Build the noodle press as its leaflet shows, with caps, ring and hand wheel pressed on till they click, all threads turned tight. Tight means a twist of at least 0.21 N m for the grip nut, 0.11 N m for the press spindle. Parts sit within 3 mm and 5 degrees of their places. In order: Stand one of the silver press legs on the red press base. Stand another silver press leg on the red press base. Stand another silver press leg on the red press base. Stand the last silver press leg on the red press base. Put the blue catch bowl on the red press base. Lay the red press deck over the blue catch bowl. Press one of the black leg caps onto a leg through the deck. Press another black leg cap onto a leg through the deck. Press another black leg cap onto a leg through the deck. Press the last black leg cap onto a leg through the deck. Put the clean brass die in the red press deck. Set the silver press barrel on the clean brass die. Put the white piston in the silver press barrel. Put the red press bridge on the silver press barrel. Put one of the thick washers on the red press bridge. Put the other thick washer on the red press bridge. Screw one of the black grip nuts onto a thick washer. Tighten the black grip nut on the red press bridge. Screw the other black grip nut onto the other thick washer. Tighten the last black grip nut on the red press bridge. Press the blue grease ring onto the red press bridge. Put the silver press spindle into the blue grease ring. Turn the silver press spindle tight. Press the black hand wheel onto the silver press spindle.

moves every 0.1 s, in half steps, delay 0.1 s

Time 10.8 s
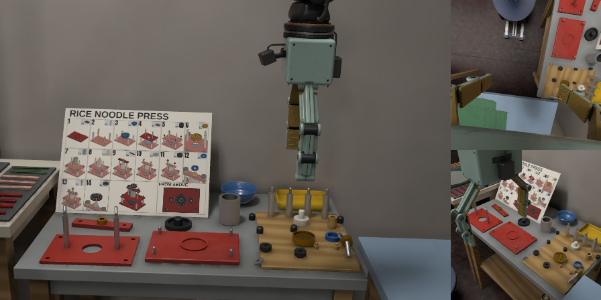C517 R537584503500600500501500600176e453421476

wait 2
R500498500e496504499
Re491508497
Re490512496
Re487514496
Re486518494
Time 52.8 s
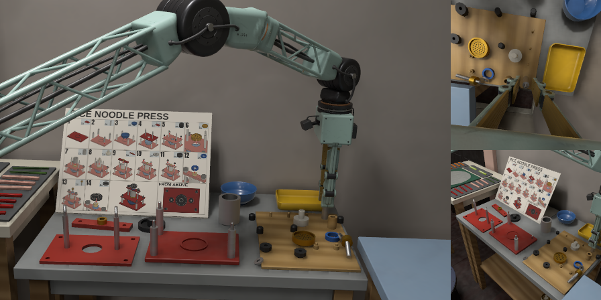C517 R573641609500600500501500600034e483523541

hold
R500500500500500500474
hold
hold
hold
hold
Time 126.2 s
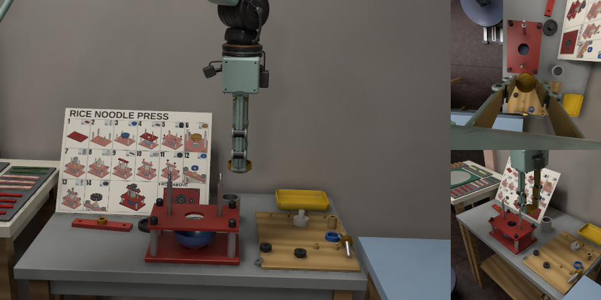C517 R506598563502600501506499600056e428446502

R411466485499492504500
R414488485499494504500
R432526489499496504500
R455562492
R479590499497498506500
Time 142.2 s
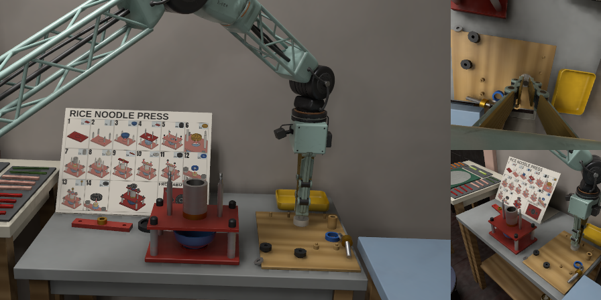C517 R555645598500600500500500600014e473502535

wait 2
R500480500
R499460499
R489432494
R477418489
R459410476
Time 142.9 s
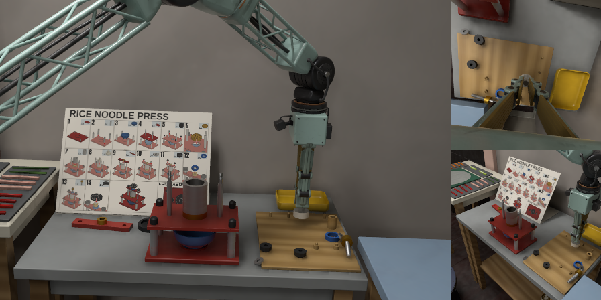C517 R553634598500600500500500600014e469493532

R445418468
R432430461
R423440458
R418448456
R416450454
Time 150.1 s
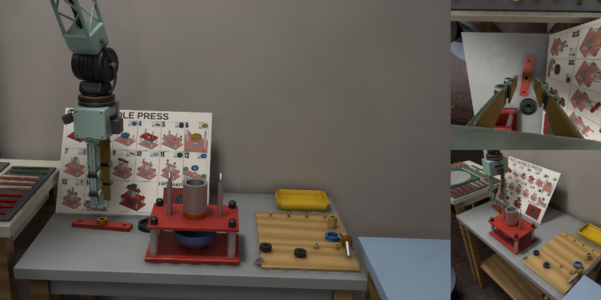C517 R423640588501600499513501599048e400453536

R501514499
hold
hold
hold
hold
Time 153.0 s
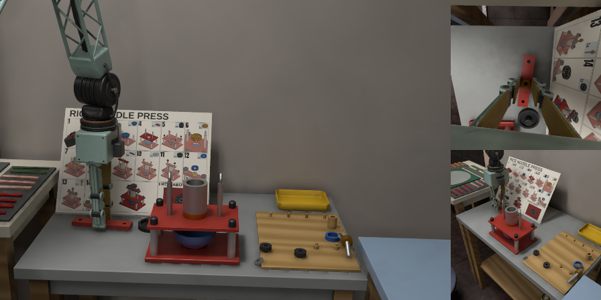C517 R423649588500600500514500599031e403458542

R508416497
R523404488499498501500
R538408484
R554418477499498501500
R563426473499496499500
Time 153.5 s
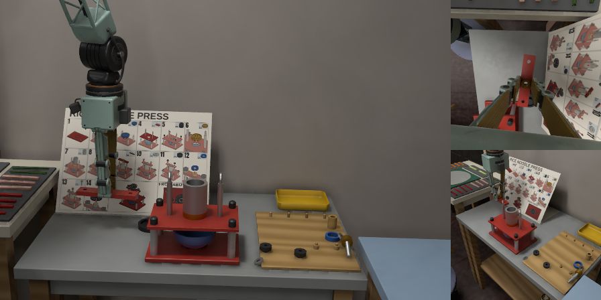C517 R431625585499600500512500599031e400445523

R573434468499496499500
R577442467499496499500
R582446465499494499500
R580446464497494497500
R580446464499496496500
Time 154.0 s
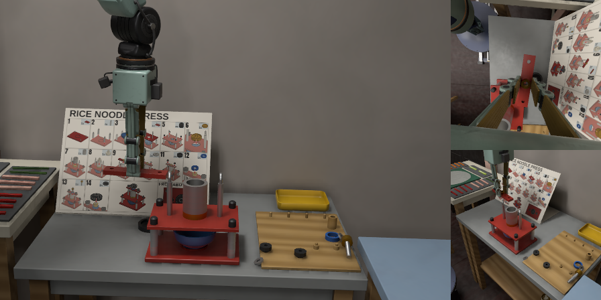C517 R452609575498600501507499600031e405440508

R582446465499496496500
R582446465497496497500
R583450464497494497500
R583458464497494497500
R579470465499496496500
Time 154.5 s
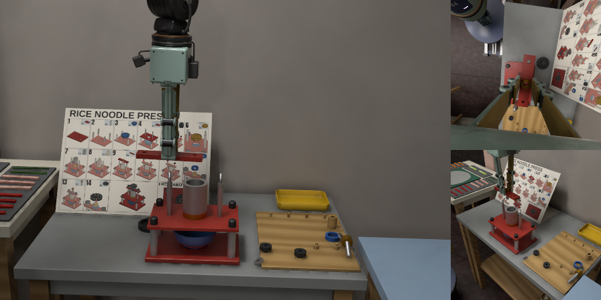C517 R474595565498600501502499600031e410438498

R565496471
R549520478497498497500
R528532488
R511528497
R501514501
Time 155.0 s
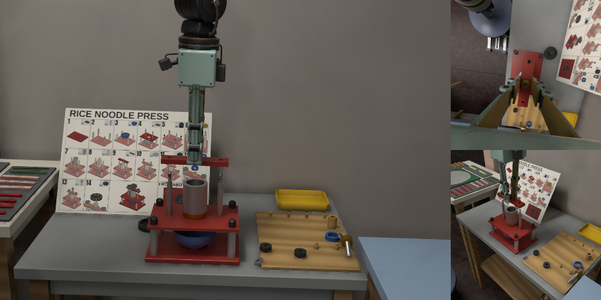C517 R485598560499600500501500600031e417440498

R500506500500498497500
hold
hold
hold
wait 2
R500510500
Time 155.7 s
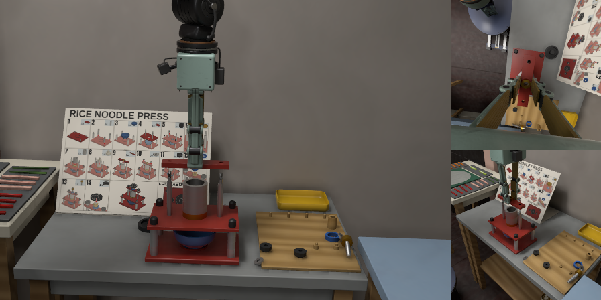C517 R485599560500600500500500600031e416440498

R500524500
R501530501
R500528500
R500524500
R500522500
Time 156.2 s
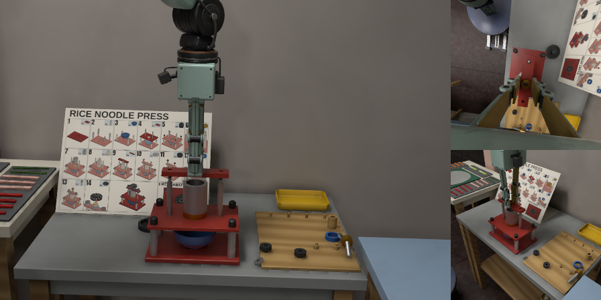C517 R485606560500600500500500600031e420443502

R500516500
R500512500
hold
hold
R500502500499500499514
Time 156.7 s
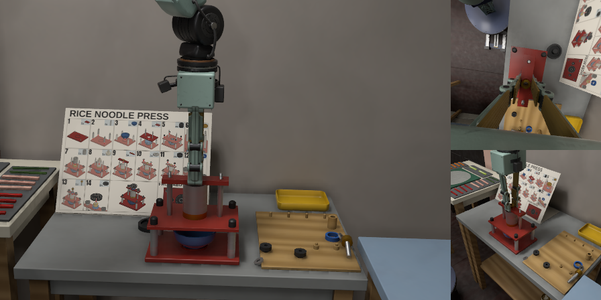C517 R485609560500600500500500600031e421443503

hold
hold
hold
hold
hold
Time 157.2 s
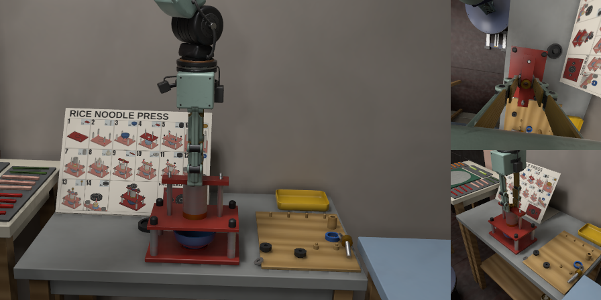C517 R485609560501600499500501600046e421444503

hold
hold
R500482500500500500494
R501464499
R517450491501500501500
R539452485
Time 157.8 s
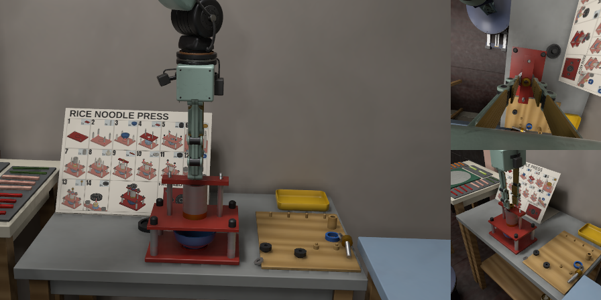C517 R486603559501600500500500600039e419441500

R566466475500500506500
R585490468
R596512462500500506500
R594522461500500506500
R590542465499500504500
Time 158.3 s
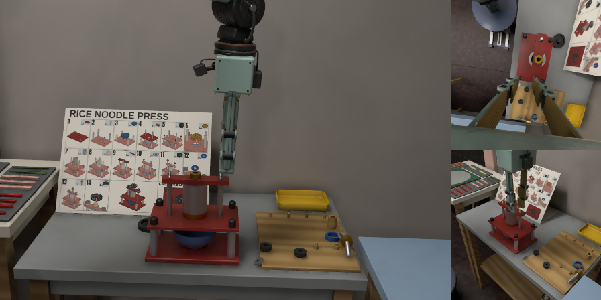C517 R508600550495600501500499600039e433447497

R577560470499500501500
R556578477
R537592486499500499500
R517602494
R504602499
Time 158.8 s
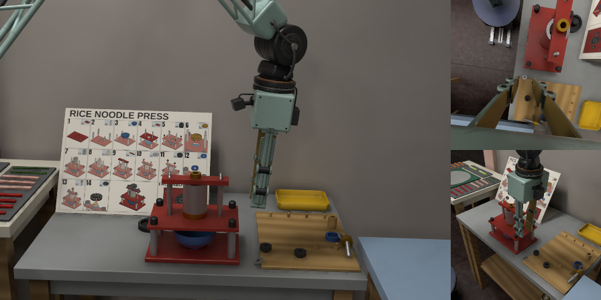C517 R522622545491600500500500600040e452460501

R497588500
R499572501
R499550499
R499532499
R500516500
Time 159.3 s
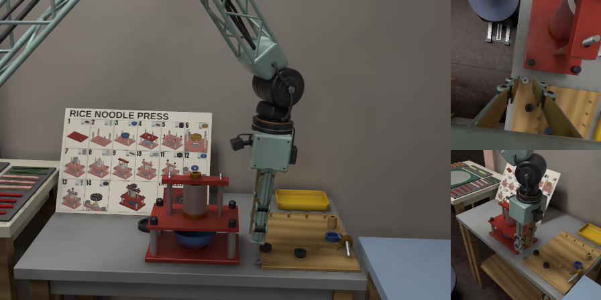C517 R522639545492600500500500600039e459468506

hold
hold
hold
hold
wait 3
R499514499500502500500
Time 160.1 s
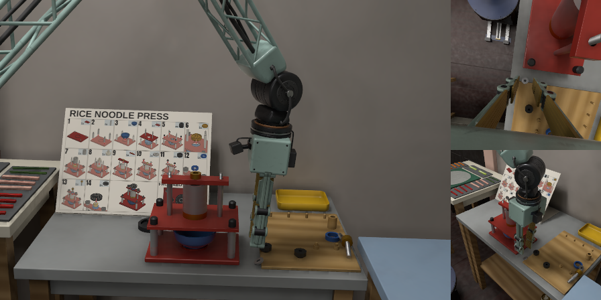C517 R522640545493600500500500600040e460468506

R496530499
R496546499
R496548499500502500500
R496540499
R497526500
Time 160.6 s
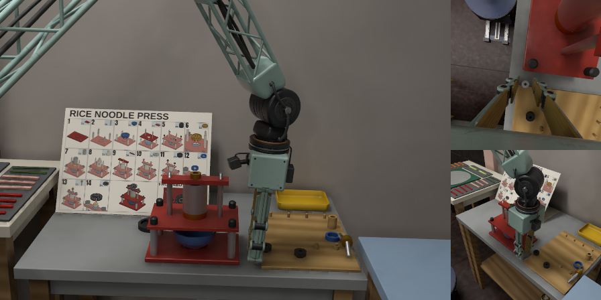C517 R521651545492600500501501600039e464473509

R500512500
hold
hold
R500500500500500500472
hold
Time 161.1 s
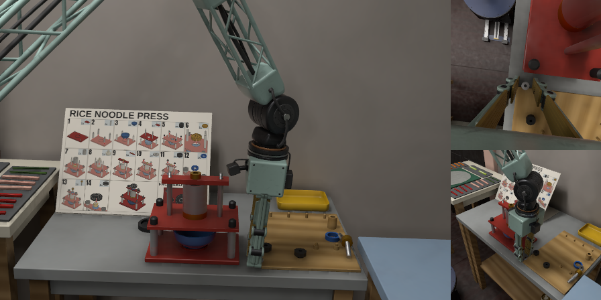C517 R521652545493600500501500600039e465474509

hold
hold
hold
hold
hold
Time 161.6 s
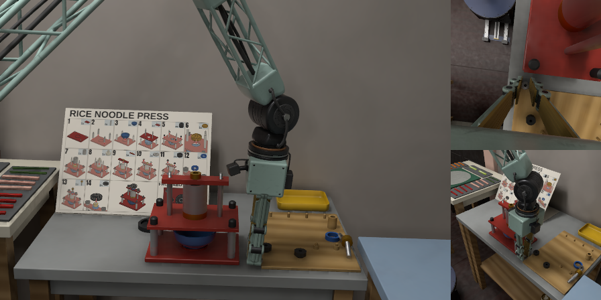C517 R521652545493600500501500600021e465474509

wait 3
R500482500
R500460500
R500430500
R500410500
R499396499
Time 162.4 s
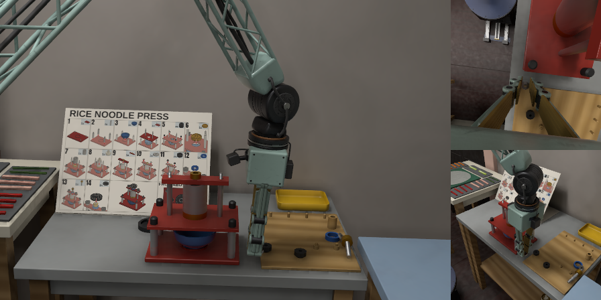C517 R521641545493600500501500600021e458466505

R499394501500500503500
R490396504500500506500
R479398507499500507500
R458408512499500513500
R435422518499500521500
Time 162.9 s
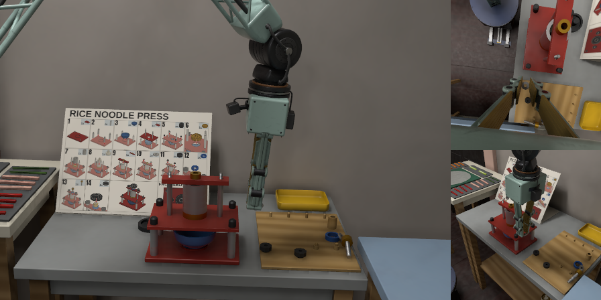C517 R517612546491600500502500600021e444454498

R420440525499500527500
R407452529500500531500
R400464531500500534500
R400470531500500537500
R400476531500498537500
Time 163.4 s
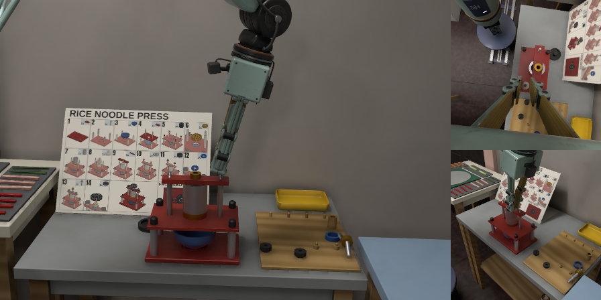C517 R494598553470595500502500600021e438450500

R403480528500498537500
R417494525500498534500
R435508520502498530500
R459518513502500521500
R480522506500500511500
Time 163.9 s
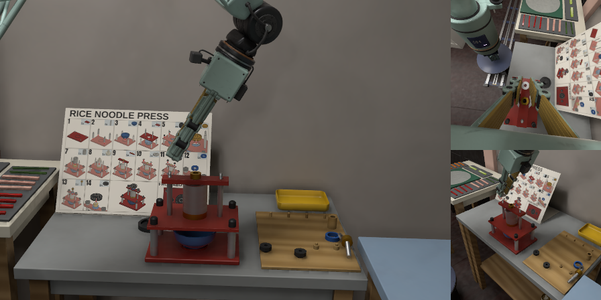C517 R472595560446584499500500600021e440454505

R493516501
hold
hold
hold
R500502500
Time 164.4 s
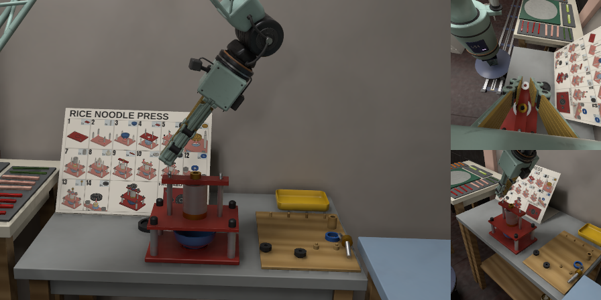C517 R470598560444583500500500600021e442455506

hold
hold
hold
R501512501
R501526501
